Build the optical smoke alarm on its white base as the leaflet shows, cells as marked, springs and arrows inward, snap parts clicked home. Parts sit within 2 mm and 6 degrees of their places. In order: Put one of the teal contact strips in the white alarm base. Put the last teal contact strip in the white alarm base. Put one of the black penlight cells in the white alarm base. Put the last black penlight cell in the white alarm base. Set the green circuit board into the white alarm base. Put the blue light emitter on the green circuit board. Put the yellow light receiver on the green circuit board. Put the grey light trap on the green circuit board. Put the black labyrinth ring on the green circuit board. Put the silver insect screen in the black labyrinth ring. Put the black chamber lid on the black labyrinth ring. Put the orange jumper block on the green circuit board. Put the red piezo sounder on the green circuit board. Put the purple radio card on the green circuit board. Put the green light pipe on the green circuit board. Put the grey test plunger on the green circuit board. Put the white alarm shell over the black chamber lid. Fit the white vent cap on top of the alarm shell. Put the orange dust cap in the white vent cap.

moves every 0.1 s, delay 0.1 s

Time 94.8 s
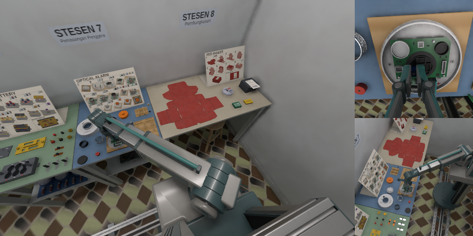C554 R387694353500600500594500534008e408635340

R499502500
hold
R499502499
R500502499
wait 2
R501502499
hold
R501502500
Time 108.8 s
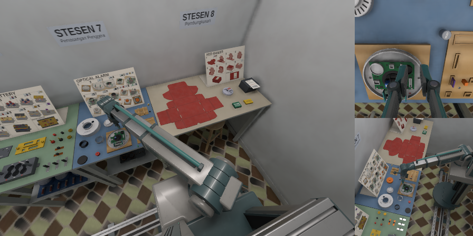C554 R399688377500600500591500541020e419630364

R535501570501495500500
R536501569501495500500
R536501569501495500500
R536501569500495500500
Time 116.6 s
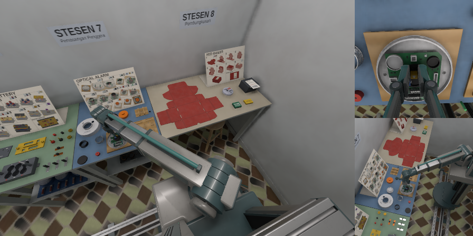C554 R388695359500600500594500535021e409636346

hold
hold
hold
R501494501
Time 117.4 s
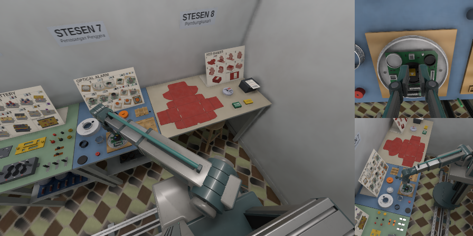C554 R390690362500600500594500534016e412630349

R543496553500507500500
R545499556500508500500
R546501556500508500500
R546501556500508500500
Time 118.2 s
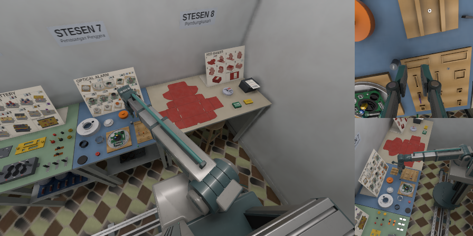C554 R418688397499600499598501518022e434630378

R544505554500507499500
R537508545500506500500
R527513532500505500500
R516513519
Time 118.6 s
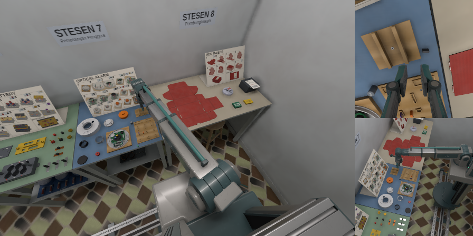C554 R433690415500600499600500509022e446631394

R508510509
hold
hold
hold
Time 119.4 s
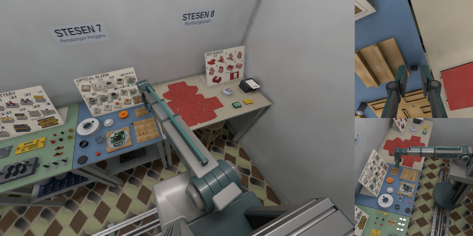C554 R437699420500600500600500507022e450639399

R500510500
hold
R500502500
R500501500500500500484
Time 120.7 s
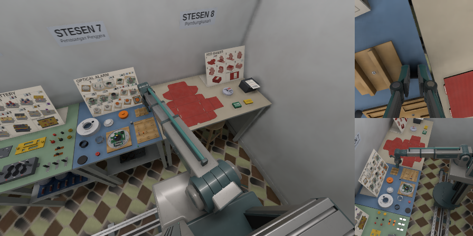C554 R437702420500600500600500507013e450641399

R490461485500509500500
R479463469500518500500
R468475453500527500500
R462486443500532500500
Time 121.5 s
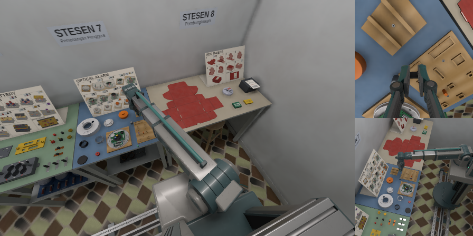C554 R419687393500600501589500455013e434629371

R457497437499537501500
R457498437499537501500
R459500439499536501500
R462503443500534500500
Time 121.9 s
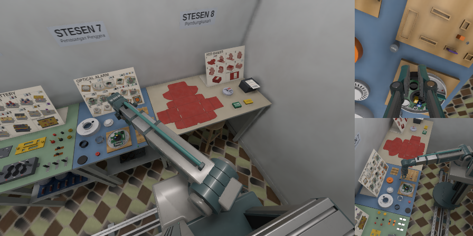C554 R406686374500600500566500425013e425628358

R471509456500526500500
R481515470500517500500
R490517485499509501500
R496514494
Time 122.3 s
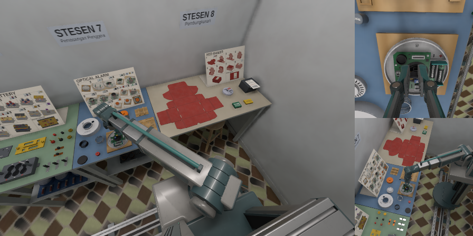C554 R395689358501600501538500408013e416630344

R499509499
hold
hold
hold
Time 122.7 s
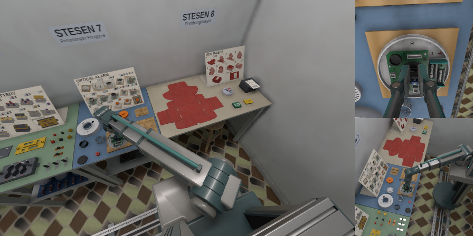C554 R394692356500600500535500406013e415633343

R500503500500500498500
R500505500499500497500
R500506500
R500506500
R500505500500500501500
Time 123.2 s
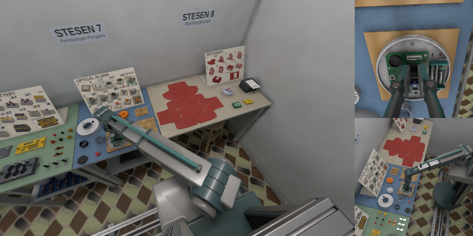C554 R394694356502600499535498406013e414635343

R500505500501500502500
R500505500501500502500
hold
hold
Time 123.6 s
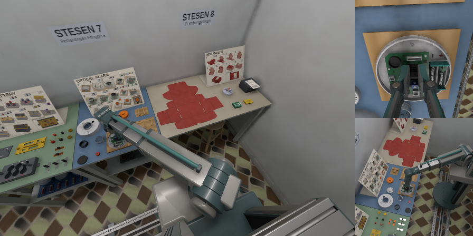C554 R394694356500600500535500406013e415635343

hold
R499503500
R499500500
hold
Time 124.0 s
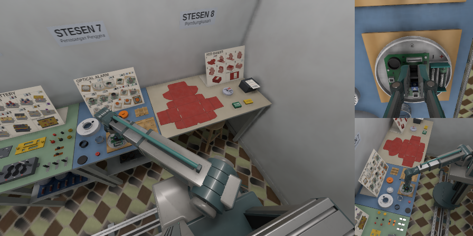C554 R395695356501600500535500406013e415636343

hold
R500499501
hold
R499500501
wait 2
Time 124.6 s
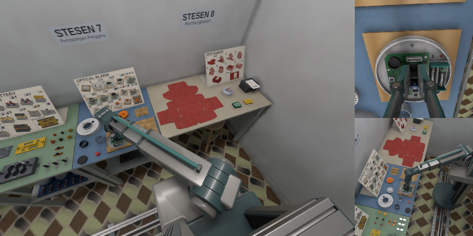C554 R394695356501600500535499406013e415635343

R498500500
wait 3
R499500499
hold
R500500499
hold
R500500500
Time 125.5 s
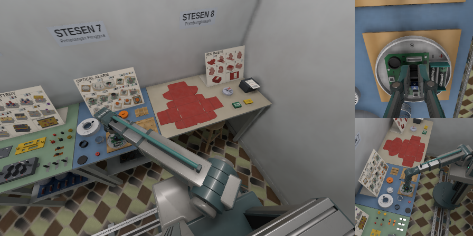C554 R395695356500600500535500406013e415635342

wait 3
R499500500
hold
hold
R499501500
R500503500
hold
hold
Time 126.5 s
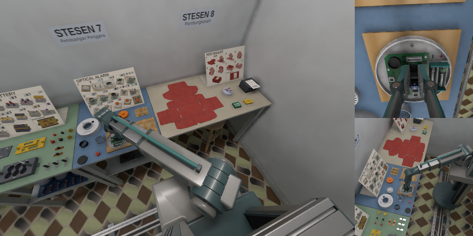C554 R394695356501600500535500406013e415636343

hold
R500501500500500500510
R500501500500500500506
hold
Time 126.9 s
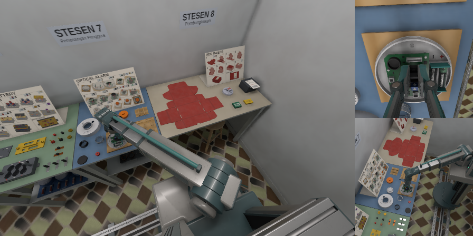C554 R395696356500600500535500406021e415636342

hold
hold
hold
R499498500
R498488499
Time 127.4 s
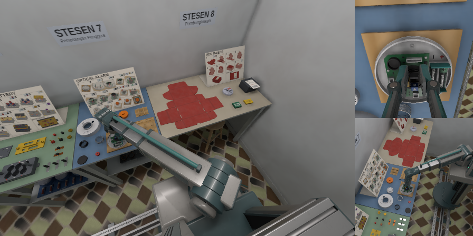C554 R394695356500600500535500406019e415636342

R492478498
R476476495
R456482492500500500540
R440491490500500500540
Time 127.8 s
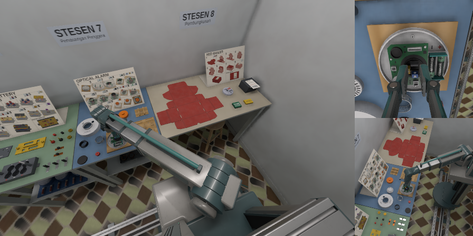C554 R388688355500600500535500406019e409630342

R432497488500500500540
R430500488500500500540
R429501487500500500535
R429502487
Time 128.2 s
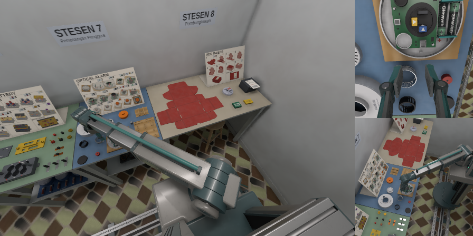C554 R367688351501600500535500406044e392630340

R430502487
R432504488
R437506488
R451511491
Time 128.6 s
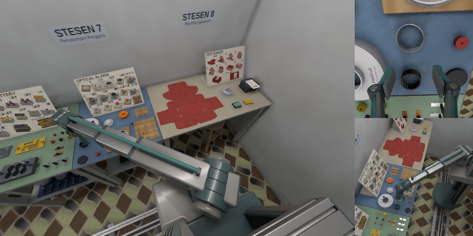C554 R341689346501600500535500406060e364631337

R468514494
R484512497
R493507499
R497502499500500501500
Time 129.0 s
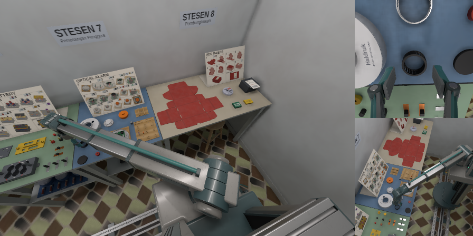C554 R333693345501600500535500406061e356634336

hold
R500500500
hold
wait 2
R500512499
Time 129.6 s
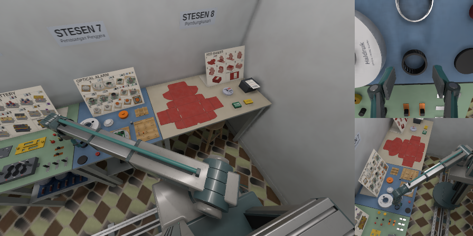C554 R332693345500600500535500406061e356634336

R500523499
R499526499
R499519500
hold
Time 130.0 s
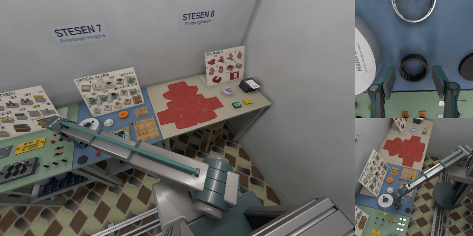C554 R332700345500600500535500406061e356641335

R500504500
hold
R500501500500500500478
hold
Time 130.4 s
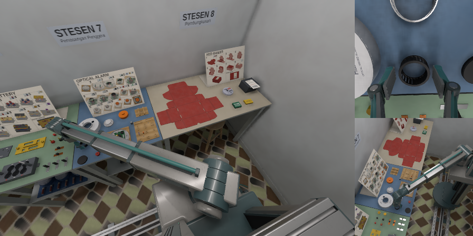C554 R332701345500600500535500406061e355642335

hold
hold
hold
hold
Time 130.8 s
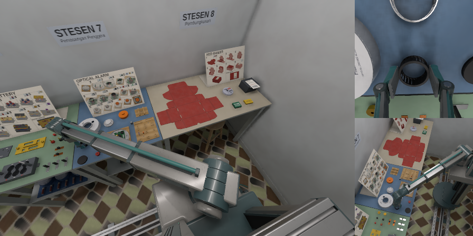C554 R332701345500600500535500406049e355642335

hold
hold
R500486500
R503472500
R515462502
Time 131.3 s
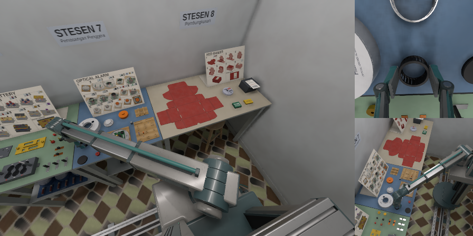C554 R332699345500600500535500406049e356638335

R532462505
R550471509
R562482511
R569490513
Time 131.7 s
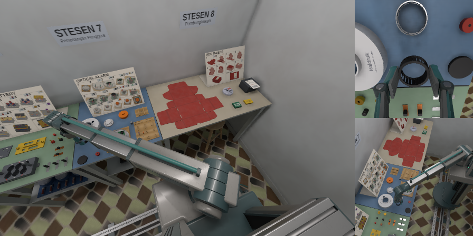C554 R343687347500600500535500406049e370629337

R571493512
R572494513
R571494512
R567497512
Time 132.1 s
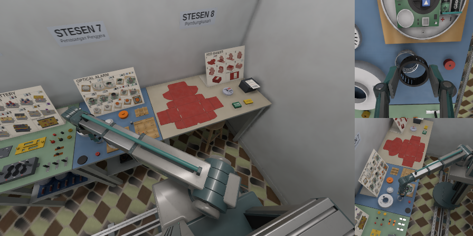C554 R365685350500600500535500406049e387627339

R561501511
R546507508
R531512505
R515514503
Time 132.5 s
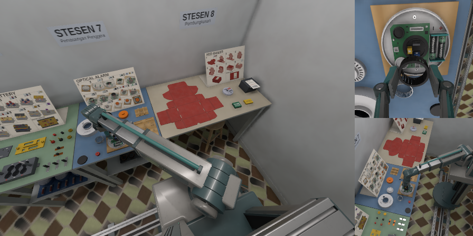C554 R386685354499600500535500406049e407627341

R506513501
R501508501
R500504500
hold
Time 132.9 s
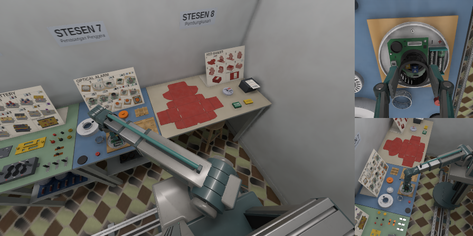C554 R390689355500600500535500406049e411631342

hold
R500505500
R500509500
R500512500499500499500
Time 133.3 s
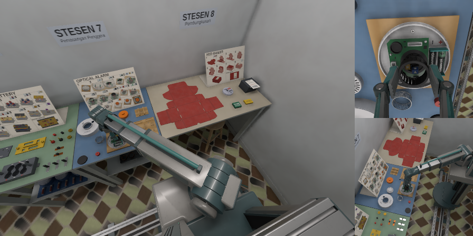C554 R390691355500600500535500406049e411632342

R500512500
R500510500500500500500
R500508500
R500505500
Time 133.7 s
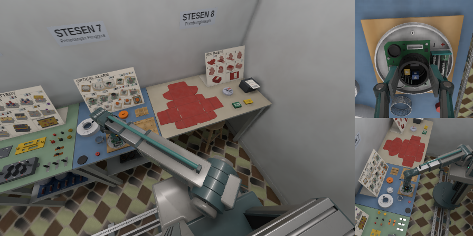C554 R390694355500600500535500406049e411635342

hold
hold
R500501500500500500510
R500501500500500500506
hold
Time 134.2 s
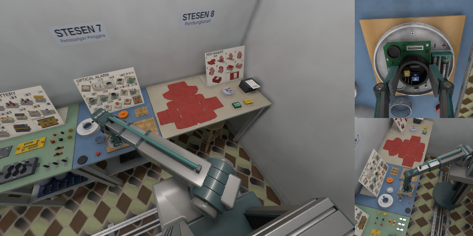C554 R390695355500600500535500406050e411636342

hold
R500498500
R499489500
R496480500
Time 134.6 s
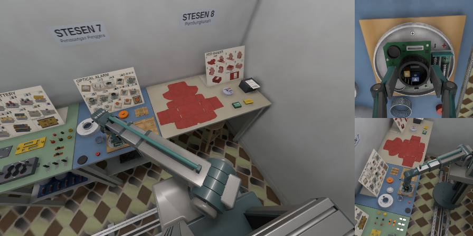C554 R390695355500600500535500406055e411636342

R482478499
R464482498500500500508
R447491497
R439499497
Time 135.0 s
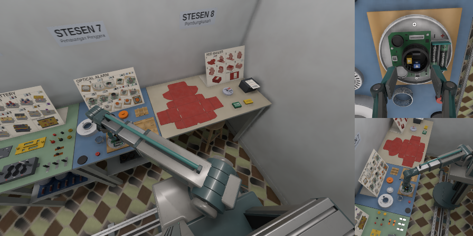C554 R382688354500600500535500406055e401630342

R438504496
R443507496
R457511497
R473514498
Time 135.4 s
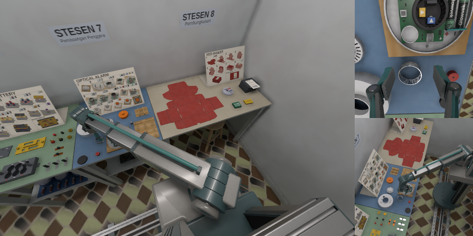C554 R362689353501600500535500406063e382632342

R487512499
R495508499
hold
hold
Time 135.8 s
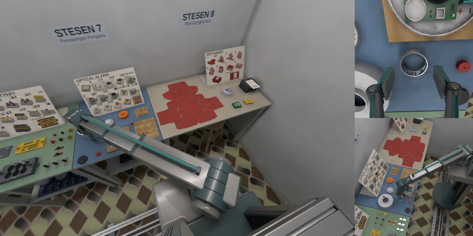C554 R357693353500600500535500406063e379635342

hold
R499511500
R499522500
R499525500
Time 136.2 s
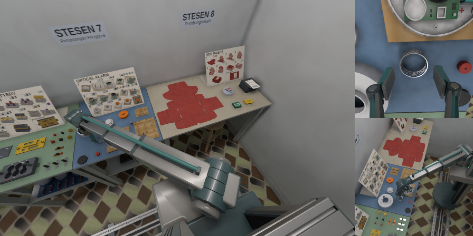C554 R357696353500600500535500406063e379637342

R499519500
R500510500
hold
R500502500
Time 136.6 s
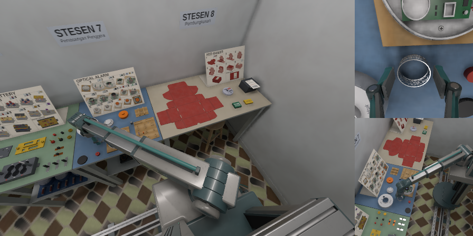C554 R357701353500600500535500406063e379641342

R500501500500500500478
hold
hold
hold
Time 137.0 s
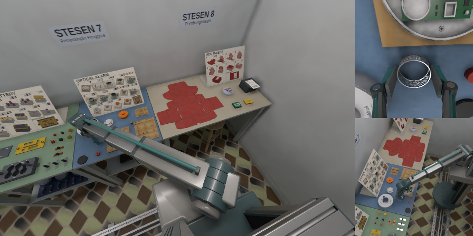C554 R357701353500600500535500406053e379642342

hold
hold
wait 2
R500487500
R502474500500501500500
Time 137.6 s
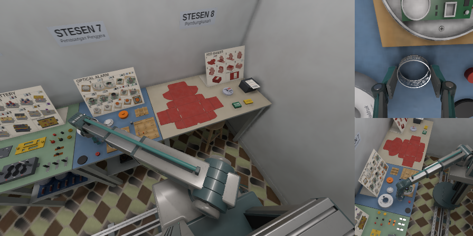C554 R357701353500600500535500406053e379641342

R511460501500505500500
R524456501500511500500
R543464503500520500500
R559477503500527500500
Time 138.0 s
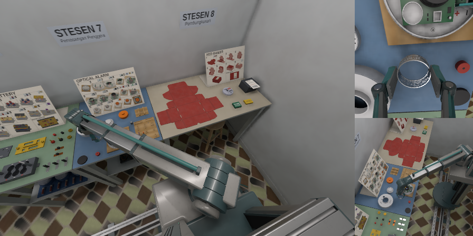C554 R360690353500600500530500405053e382632342

R567488504500530500500
R566495504500530500500
R551502503500523500500
R535509502500516499500
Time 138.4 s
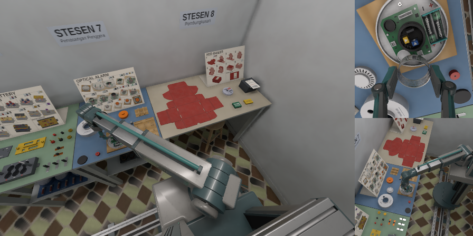C554 R380684354500600500498500400053e402627342

R518513502500508499500
R507512501
R502508500500501500500
hold
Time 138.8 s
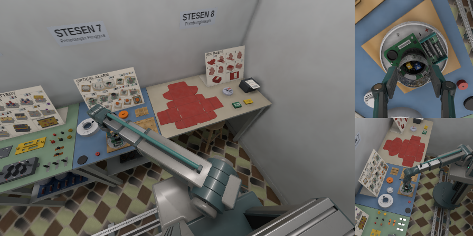C554 R390688355500600500484500401053e411630342

hold
hold
R500503500
R500505500
R500507500500500501500
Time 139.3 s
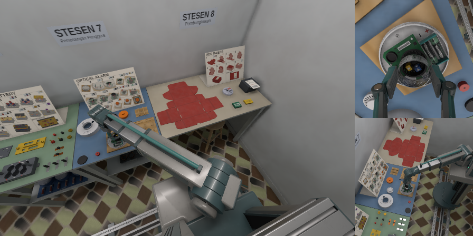C554 R390689355500600500483500401053e411630342

R500506500
R500504500
hold
hold
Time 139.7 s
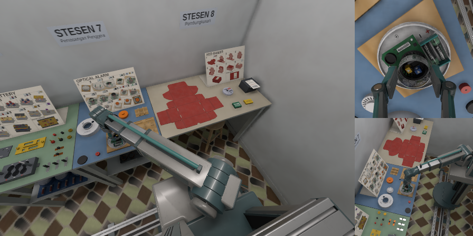C554 R390691355499600500483500401053e411632342

hold
R500504500
R500508500500500499500
R500512500
R500512500
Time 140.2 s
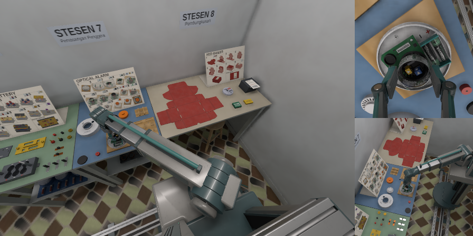C554 R390692355500600500483500401053e411634342

R500509500
hold
hold
hold
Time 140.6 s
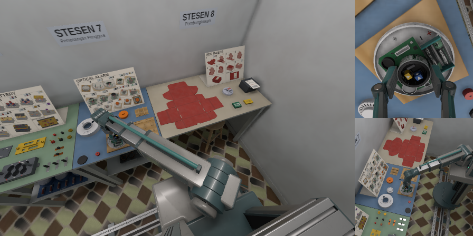C554 R390695355500600500483500401053e411636342

R500501500500500500510
R500501500500500500505
hold
hold
R499493499500499500500
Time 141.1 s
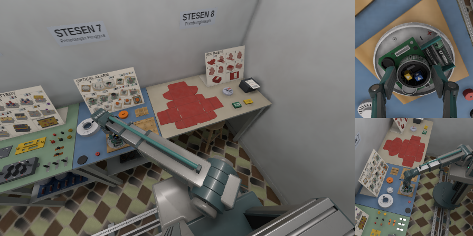C554 R390695355500600500483500401058e411636342

R498480498500496500500
R491474493500486500500
R481477486500469500500
R472486479500455500510
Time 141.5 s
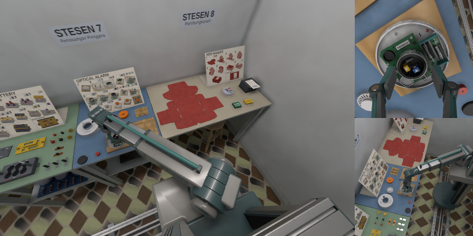C554 R388689353500600500492500400058e410632341

R467494476500447500500
R466498474500444500500
R466500474500443500500
R466502474500443500500
